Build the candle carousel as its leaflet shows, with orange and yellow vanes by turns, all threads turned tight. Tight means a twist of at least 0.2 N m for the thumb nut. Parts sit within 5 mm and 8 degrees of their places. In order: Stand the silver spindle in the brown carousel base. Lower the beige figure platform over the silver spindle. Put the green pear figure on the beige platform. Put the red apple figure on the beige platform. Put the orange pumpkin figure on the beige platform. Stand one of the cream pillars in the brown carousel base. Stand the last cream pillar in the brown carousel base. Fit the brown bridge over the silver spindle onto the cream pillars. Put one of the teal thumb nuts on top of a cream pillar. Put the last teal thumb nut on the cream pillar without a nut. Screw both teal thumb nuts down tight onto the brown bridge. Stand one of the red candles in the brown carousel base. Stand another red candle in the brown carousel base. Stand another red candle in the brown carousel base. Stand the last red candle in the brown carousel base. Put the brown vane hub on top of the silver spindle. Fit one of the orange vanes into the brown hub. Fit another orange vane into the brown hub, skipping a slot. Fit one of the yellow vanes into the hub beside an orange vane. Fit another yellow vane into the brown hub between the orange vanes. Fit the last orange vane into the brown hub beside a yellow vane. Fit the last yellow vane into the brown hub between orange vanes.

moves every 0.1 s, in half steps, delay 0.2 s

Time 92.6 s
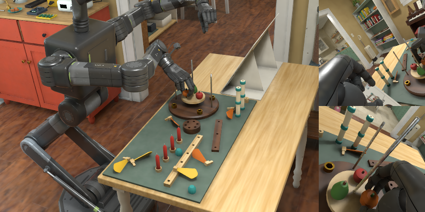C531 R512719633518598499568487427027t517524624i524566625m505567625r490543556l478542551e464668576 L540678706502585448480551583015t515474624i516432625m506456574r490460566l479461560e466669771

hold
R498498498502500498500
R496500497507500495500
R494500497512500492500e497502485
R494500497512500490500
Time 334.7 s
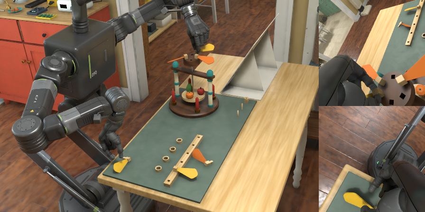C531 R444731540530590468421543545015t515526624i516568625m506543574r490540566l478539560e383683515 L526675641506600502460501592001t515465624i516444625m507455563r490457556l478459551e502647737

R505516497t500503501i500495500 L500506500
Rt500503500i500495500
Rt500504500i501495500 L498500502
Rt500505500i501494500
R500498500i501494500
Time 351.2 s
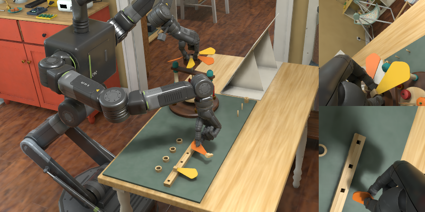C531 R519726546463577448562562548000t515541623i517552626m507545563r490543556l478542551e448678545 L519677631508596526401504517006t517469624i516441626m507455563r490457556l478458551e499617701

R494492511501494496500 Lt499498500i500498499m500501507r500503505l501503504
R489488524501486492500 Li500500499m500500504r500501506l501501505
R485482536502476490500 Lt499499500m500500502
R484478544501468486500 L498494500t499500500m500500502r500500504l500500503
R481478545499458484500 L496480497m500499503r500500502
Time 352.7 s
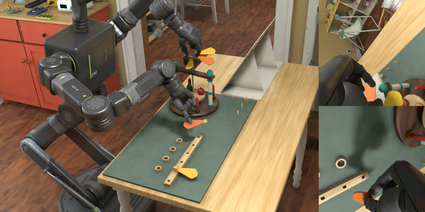C531 R512715571544561434519566573000t515541623i517552625m507545563r490543556l478542551e436678532 L519666609504591541409487540013t515473624i515434625m506456574r490459566l478461560e496614681

R484484542460466486500 L501564443522534524500e506554426
R486484544458470486500 L501572449520532524500e503558429
R486486544458474486500 L503576454518530524500e506572434
R485484546459480488500 L501578464516524521500e511586443
R486484544463486489500 L500574478513518519500
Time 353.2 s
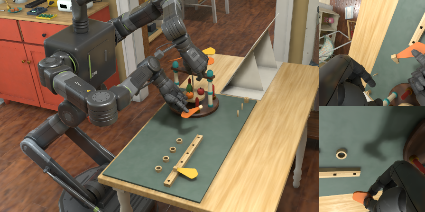C531 R509710583573525436509589546000t515541623i517552625m507545563r490543556l478542551e441673536 L519685592500580559434455560013t515473624i515434625m506456574r490459566l478461560e498631656

R489486539471490490500e534480537 L500558498508512512500e517568485
R490486531483494495500e523476529 L498536510503508505500e522552504
R492490519492498499500e513484515 L498518512502504502500
R497498507498500500500
hold
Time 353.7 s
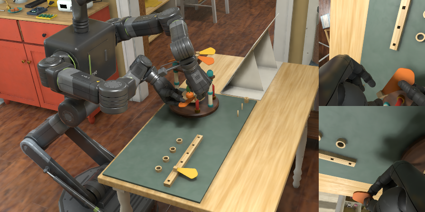C531 R506706591579507439512596526000t515541623i517552625m507545563r490543556l478542551e449668544 L519698590499576565446444563013t515473624i515434625m506456574r490459566l478461560e502647652

hold
hold
hold
L499498504
hold
R500498502
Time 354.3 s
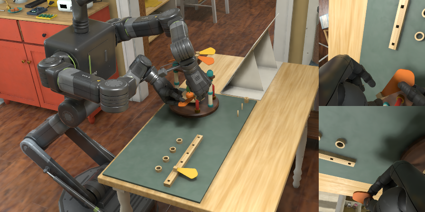C531 R507707591579507439512596526000t515541623i517552625m507545563r490543556l478542551e449668544 L520698590499575566446444563013t515473624i515434625m506456574r490459566l478461560e502647652

hold
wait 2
L497498507493504493500
L494500511487506485500
L493500515483508483500
L493504515483510483500
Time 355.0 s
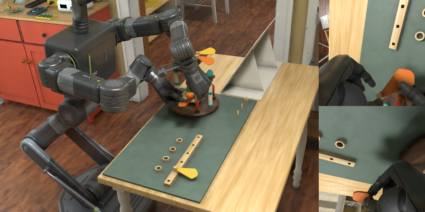C531 R507707591579507439512596526000t515541623i517552625m507545563r490543556l478542551e449668544 L520698591502577563445448566013t515473624i515434625m506456574r490459566l478461560e504646656

L497514518490506490500
L501522518496502497500t500497500i500502500
L502516513t500495500i500505500
Lt500495500
Lt500496500i500505500
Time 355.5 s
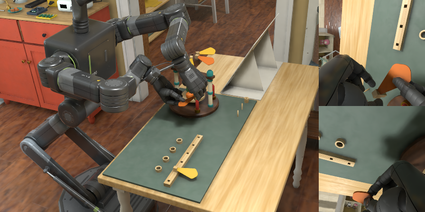C531 R507707591579507439512596526000t515541623i517552625m507545563r490543556l478542551e449668544 L519702595513582555444460573011t515471624i515435625m506457574r490459566l478461560e508646664

R498498502 L498498502t500496500i501505500
Lt500496500i501505500
Lt500496500i501505500
Lt500497499i500504499
Lt501492497i501509496m500500498r500500498l501500498
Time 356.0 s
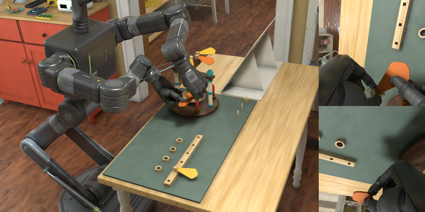C531 R507707591579507439512596526000t515541623i517552625m507545563r490543556l478542551e449668544 L519703595513582555444460573002t515466625i516441626m506457574r490459566l478461560e508646664

Lt501486495i502514494m500500497r500500497
Lm500500497r500500497l501500497
Rt505515494i503484493 Lt501486495m500500497r500500497
Rt502505498i501494498 Lm500500497r500500497l500500498
Rt499500500i498500500 Lm500500497r500500497l500500498
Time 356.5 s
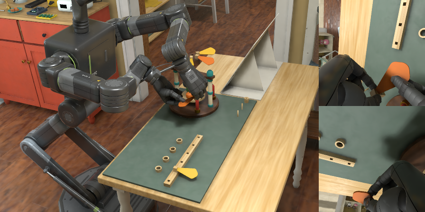C531 R507707591579507439512596526000t516541623i517552626m507545563r490543556l478542551e449668544 L520703595513582555444460573000t515465624i516443625m506456571r490459563l479461557e508646664

R498498500498500500500t498499500i496501500 Lm500500497r500500497l500500498
Rt499499500i499502500
Rt500498499i499502499 Lm500500497r500499497l500499498
Rt500494500i498507499m500500502r500499501l500499501
Rt500492500i498508499m500499505r500497503 Lm500500497l500499498
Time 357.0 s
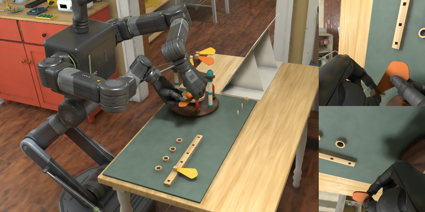C531 R507707591579506439512596526000t515538624i517555626m507545563r490543556l478542551e449668544 L520703595513582555444460573000t515464624i516443625m506456567r490460559l479461554e508646664

R495498503t500495501i499506500m500499504r500498506l500499504
R478500506m500499506l501499503e500486500 Lm500499498r500499499l500499499
R460502507t500496501i500504501m500500504r500500503l501499506e500474500
R453500501t500494500i500506500m499501504r500500502e495476493
R453500491m499500502r500500502l500499504e490476488
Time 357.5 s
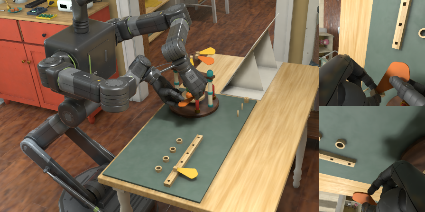C531 R504707592579506439513596526007t515531624i516563625m507543569r490540562l478540554e449665544 L520703595513582555444460573000t515464624i516443625m506455563r490458556l478459551e508646664

R451500468i499503500m500500502r500500502l500500502e473468470
R449498450502500500500m500500502r500500502e454476455 L498494502
R448498441507504503500m500500502r500500502e438488439 L498480502498504502500
R448498439513508509500e428496438 L498462502497512507500
R449496435518512512500e413496433 L499438504495522515500
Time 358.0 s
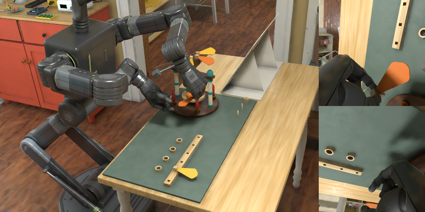C531 R492707586579506439513596526016t515526624i515569625m506544573r490540564l478539559e443660538 L520702595513582555444460573001t515464624i516443625m506455563r490458556l478458551e508646664

R450498431523516517500e397496430 L499424506492530521500
R453498428529522520500e390496438 L496416509489538526500
R460500429529524520500e395498454 L494416511489544528500
R468502431529528520500e407498466 L495418515487548528500
R480506431529532520500 L492424519487552528500
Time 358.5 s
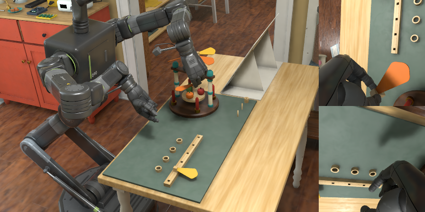C531 R478708565567531433505589545016t515525624i515569626m506544574r490540566l478539559e414659519 L519685595512588546473458587001t515464624i516443625m506455563r490458556l478458551e509642672

R500514435527534519500 L490432522487554526500
R520520439523534519500 L487436528485554524500
R541520447519536520500 L483442535485554524500
R555518457517538519500 L477452545484556521500e509508526
R564516465515540519500e569500521 L470470551484558519500e510518532
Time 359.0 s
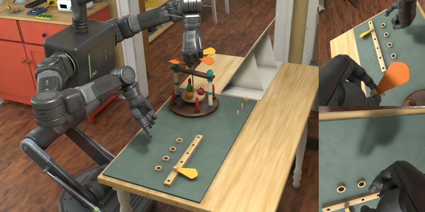C531 R476714547538558428506577564016t515525624i515569626m506544574r490540566l478539559e405661516 L516666600508595529526470592001t515464624i516443625m506455563r490458556l478458551e511643678

R569514468511542518500 L466486559484560517500e514530535
R577510472507540518500 L468494563483558515500
R576518476505538519500 L475504567483558513500
R582516477501538518500 L487504569482558509500
R580518475497536516500 L497504569482556507500e508530534
